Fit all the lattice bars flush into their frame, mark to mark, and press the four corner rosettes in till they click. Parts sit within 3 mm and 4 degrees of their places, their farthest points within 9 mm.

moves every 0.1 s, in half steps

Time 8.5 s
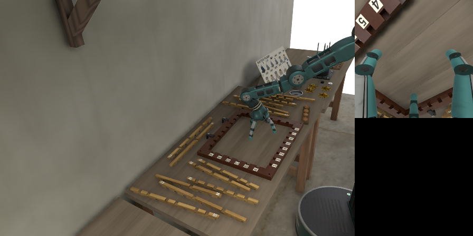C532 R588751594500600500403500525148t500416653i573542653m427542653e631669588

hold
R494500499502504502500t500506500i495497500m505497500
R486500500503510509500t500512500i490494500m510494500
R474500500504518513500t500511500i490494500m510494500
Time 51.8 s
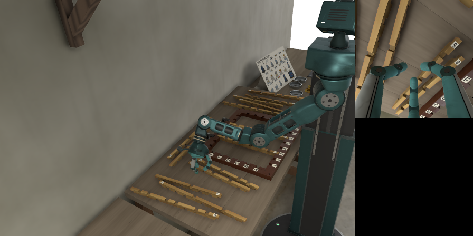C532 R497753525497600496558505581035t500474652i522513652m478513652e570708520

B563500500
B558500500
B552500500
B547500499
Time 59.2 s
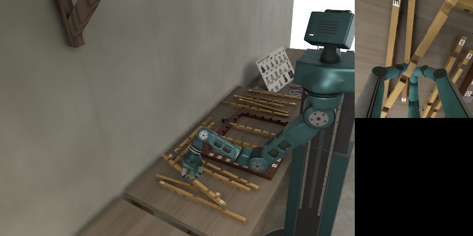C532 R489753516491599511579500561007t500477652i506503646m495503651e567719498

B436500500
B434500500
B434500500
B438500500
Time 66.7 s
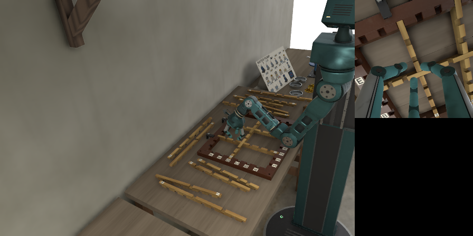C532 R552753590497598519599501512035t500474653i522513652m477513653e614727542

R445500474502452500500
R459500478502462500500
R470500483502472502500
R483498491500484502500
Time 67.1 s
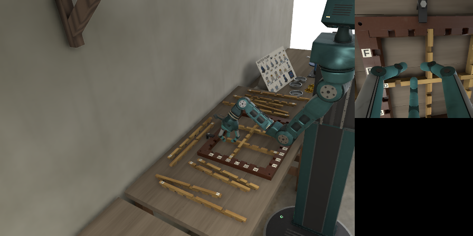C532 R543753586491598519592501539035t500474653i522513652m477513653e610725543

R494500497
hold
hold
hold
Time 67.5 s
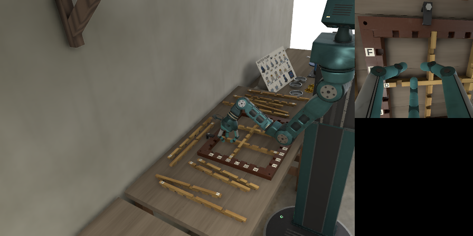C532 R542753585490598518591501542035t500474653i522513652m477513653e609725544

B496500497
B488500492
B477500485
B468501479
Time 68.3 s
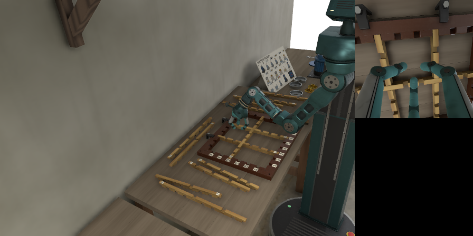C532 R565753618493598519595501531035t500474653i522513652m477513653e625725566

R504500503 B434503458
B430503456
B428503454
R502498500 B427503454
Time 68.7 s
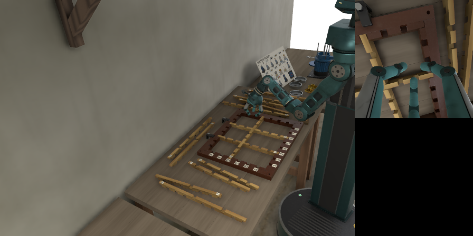C532 R592753648495598520598501520035t500474653i522513652m477513653e647725591

B426503453
B427503453
B429503455
B433503457
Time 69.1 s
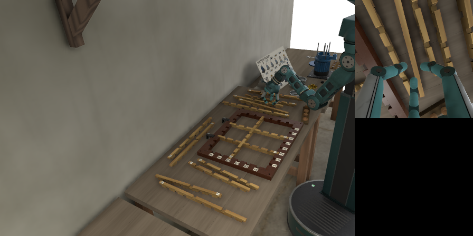C532 R631753681498598520600501505035t500474653i522513652m477513653e674725615

B437503461
B443502465
B450502470
B458501473
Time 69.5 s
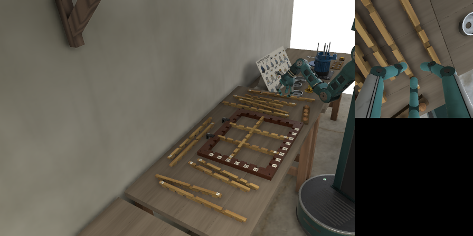C532 R657753698499598520600501496035t500474653i522513652m477513653e698725631

B466501478
B475501485
R494500497 B484501490
B493501496
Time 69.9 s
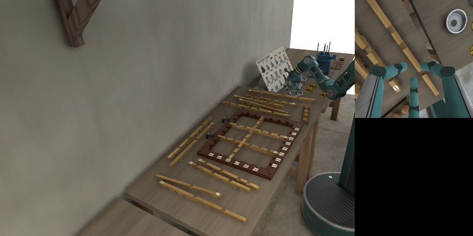C532 R673753707500598520600502491035t500474653i522513652m477513653e710725637

hold
hold
hold
R502500500
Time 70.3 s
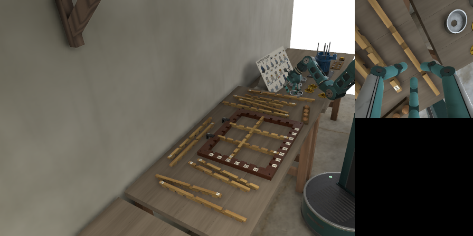C532 R672753707501598520600501491035t500474653i522513652m477513653e710725637

hold
hold
hold
hold
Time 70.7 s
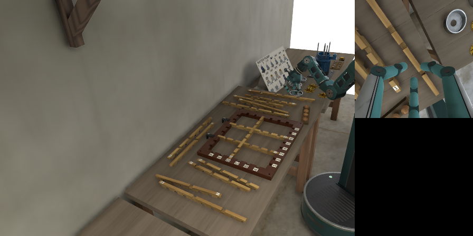C532 R673753707501598520600501491035t500474653i522513652m477513653e710725637

R490500500500492500500 B500500500
R480500501502482500500
R465500503502472500500
R455500503502464500500
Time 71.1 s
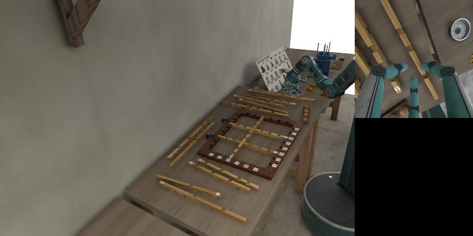C532 R667753707498598521600501505035t500474653i522513652m477513653e709724639

R443498503504454501500
R435500504504448501500
R429500503504442501500
R426500505504440501500
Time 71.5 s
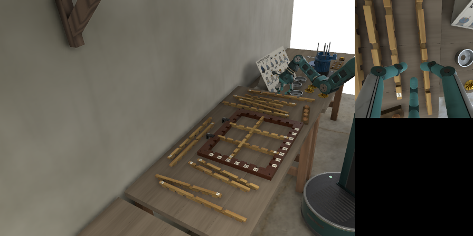C532 R656753708491597522593501537035t500474653i522513652m477513653e703718645

R424500505504440503500
R428500505504442503500
R437504505504448503500
R447510504502456502500
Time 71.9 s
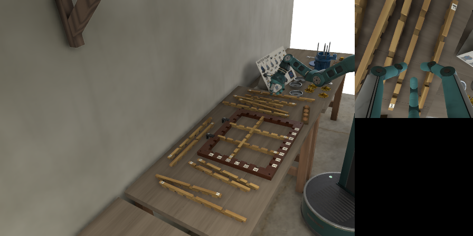C532 R639754709480596518568500573035t500474653i522513652m477513653e695708653

R462522500502468502500
R478528501502480502500
R490522500
R496506501
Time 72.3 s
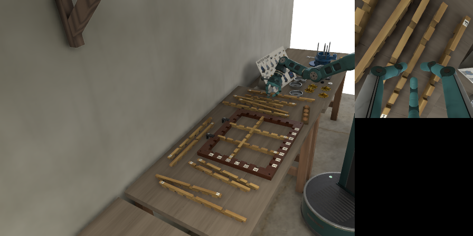C532 R635758709477596516558500581035t500474653i522513652m477513653e691702657

R500500498500500500500
hold
hold
hold
R502514500
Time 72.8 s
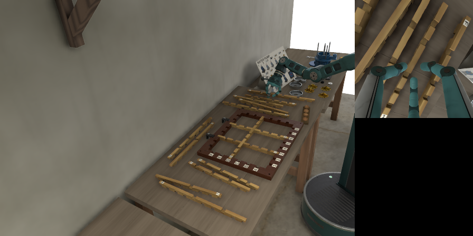C532 R635758709477596516558500581035t500474653i522513652m477513653e691703657

R504528501
R504536501
R502532500t500503500i498499500m503498500
R502524500t500505500i496498500m505497500
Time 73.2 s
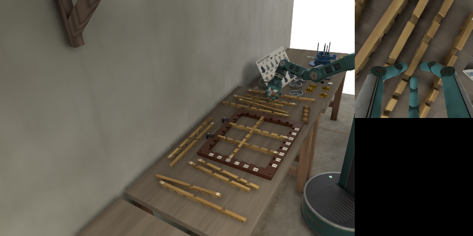C532 R635764709477596516558500581034t500475653i522513652m478513653e691702657

R502514500t500505500
R500506500t500505500i496498500m505497500
R500502500t500505500i496498500m505497500
R502500500t500501500i496498500m505497500
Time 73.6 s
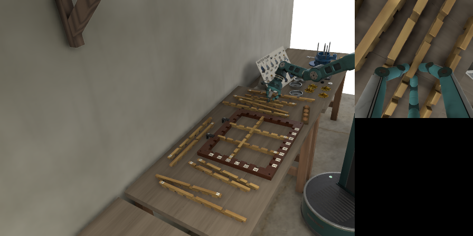C532 R635766709477596516558500581025t500480653i518511652m482510653e691702657

Rt500507497i493496497m508495496
R502502502t500520489i478487486m523487484
Rt500532480i467481473m534480471
R502500502t500536476i468481472m534480469
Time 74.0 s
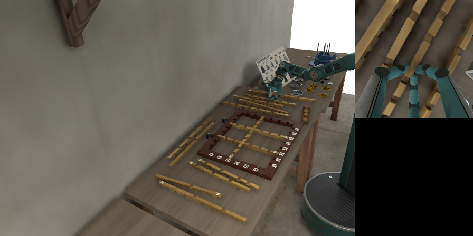C532 R636766710477596516558500581011t500478653i508505648m492505649e691702658

Rt500538474i475485478m527483476
Rt500538476i478486481m524485479
Ri479485481m523484479
Ri479485481m523484479
Rt500538475i480484481m522483479
R500498500i480484481m522482479
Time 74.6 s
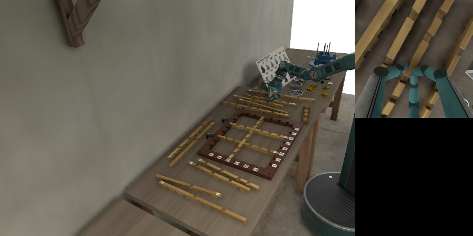C532 R636766710477596516558500581008t500477653i506504647m494504648e691702658

R500486500i481483482m521482480
R500470500t500539475i481483482m521481480
R500456500i482482482m520481480
R500448500t500539474i482482482m520481480
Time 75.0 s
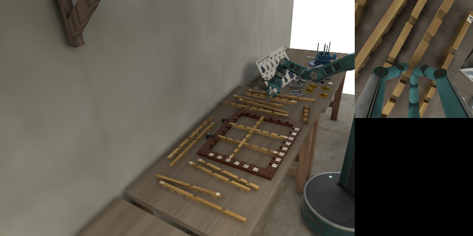C532 R636760710477596516558500581008t500477653i506504647m494504648e691702657

R500450500i483482483m519480480
R500458500i483482483m519480481
R500476500i484481483m519480481
R500490500t500539473i484481483m518480481
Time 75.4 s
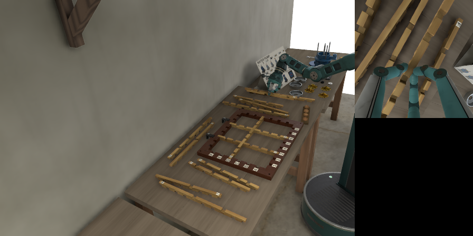C532 R636753710477596516558500581008t500477653i506504647m494504648e691702657

Ri485481484m518480482
Rt500540473i485481484m517479482
Ri486481485m516479482 B501500499
Ri486481485m516479483 B508500493
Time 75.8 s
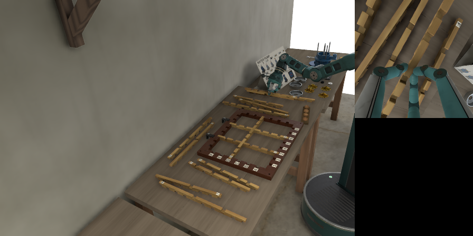C532 R636753710477596516558500581008t500477653i506504647m494504648e691702657

Ri487480486m515479483 B521500480
Rt500540472i487480486m515479483 B537499464
R494502497i488480486m514478483 B549498450
Ri489480487m514478484 B558497442
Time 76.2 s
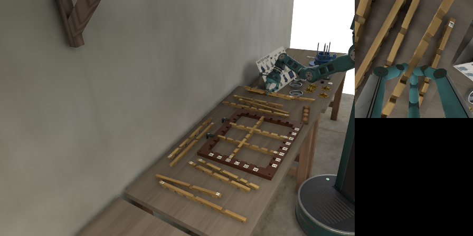C532 R633753714479596518566500575008t500478653i506504647m494504648e684702656

Ri489480487m513478484 B562496439
R502500502i490480488m513478485 B562496440
Ri490479488m512478485 B556497446
Rt500541471i491479487m512478485 B547498456
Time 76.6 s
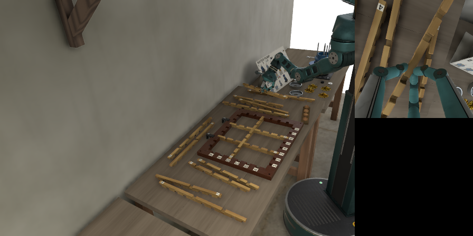C532 R629753722483596521577500563008t500478653i506504647m494504648e670702657

Ri491479488m512478485 B533498468
R502498500i491479488m512478485 B518499482
Ri491479488m512478485 B505499499
R504496499i491479488m512478486 B499499513
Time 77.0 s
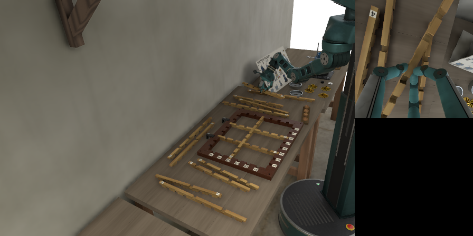C532 R627753725483596522580500560008t500478653i507504647m494504648e664702658

Ri491479488m512478485 B499499525
Ri491479488m512478485 B500499536
R492502497i491479489m512478486 B500499547
Ri491479489m512478486 B500499556
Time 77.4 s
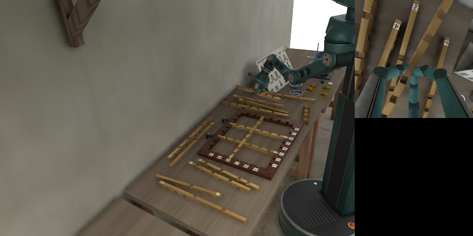C532 R613753716481596520573500568008t500478653i506504648m494504648e659702655

R498500498500498500500i492479489m511478486 B500499563
Rt500541470i492479488m511478486 B500499570
Ri492479488m511478486 B500499576
Ri492479488m511478486 B500499581
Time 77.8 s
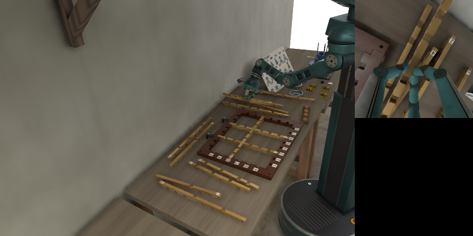C532 R594753699478596516559500580008t500478652i506504648m494504648e647702646

Ri492479489m511478486 B501499584
Ri492479489m511478486 B501499584
Ri492479489m511478486 B501499583
Rt500541471i492479489m511478486 B500499580
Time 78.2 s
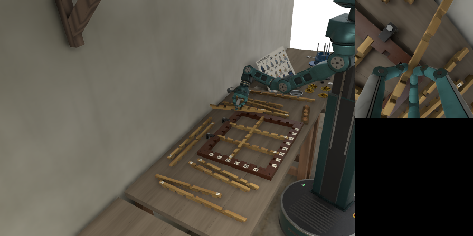C532 R571753672475596510539500592008t500478652i506504648m494504648e636702632

Ri492479488m511478486 B500499576
Ri492479488m511478486 B500499569
Ri492479489m511478486 B500499561
Ri492479489m511478486 B501499553
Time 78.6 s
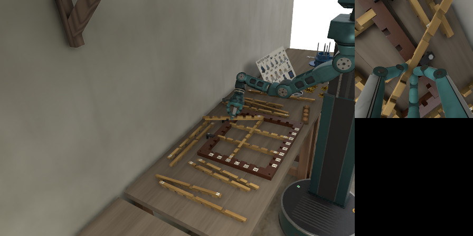C532 R557753642473596505517500598008t500478652i506504648m494504648e630702619

Ri492479489m511478486 B501499543
R502498502i492479488m511478486 B501499533
Ri492479488m511478486 B500499522
Ri492479489m511478486
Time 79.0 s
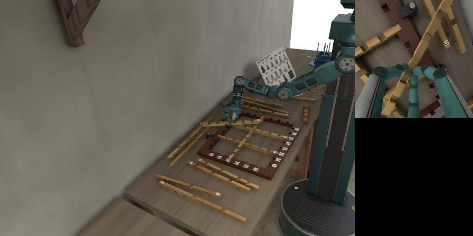C532 R554753630473596502509500600008t500478652i506504648m494504648e628702612

R501500504i492479489m511478486
Ri492479489m511478486
Ri492479488m511478486
Ri492479488m511478486
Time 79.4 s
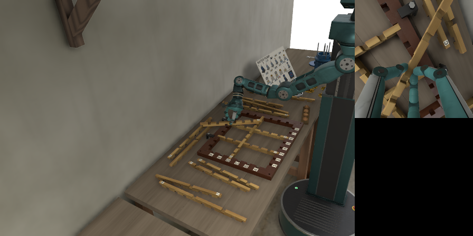C532 R554753631472596502509500600008t500478652i506504648m494504648e628702613

Ri492479488m511478486
Ri492479489m511478486
Ri492479489m511478486
Ri492479488m511478486
Ri492479488m511478486
Ri492479488m511478486
R501500492500502500500i492479489m511478486 B500500500
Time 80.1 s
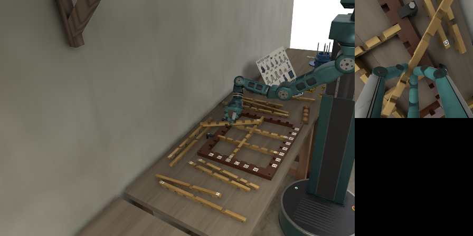C532 R554753630472596502509500600008t500478652i506504647m494504648e628702613

R502498474500506500500i492479489m511478486
R501500452500510500500i492479488m511478486
R501500429500516500500i492479488m511478486
R502500409498520500500i492479488m511478486
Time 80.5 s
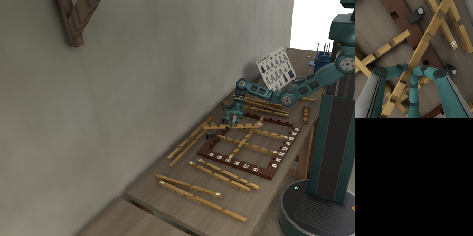C532 R554753620473596505518500598008t500478652i506504647m494504648e630708607

R502498391498526500500i492479489m511478486
R504500379498528502500i492479489m511478486
R506500369498530502500i492479488m511478486
R504500369498530500500i492479488m511478486
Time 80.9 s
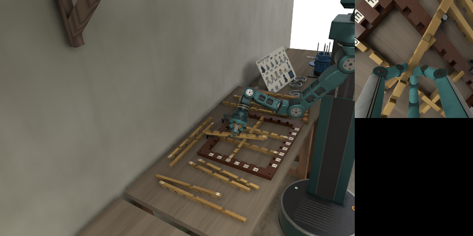C532 R555753595474596509537502593008t500478652i506504647m494504648e636718592

R503500371500530500500i492479488m511478486
R504504379500528502500i492479489m511478486
R504508393498524502500i492479489m511478486
R503516415498518502500i492479488m511478486
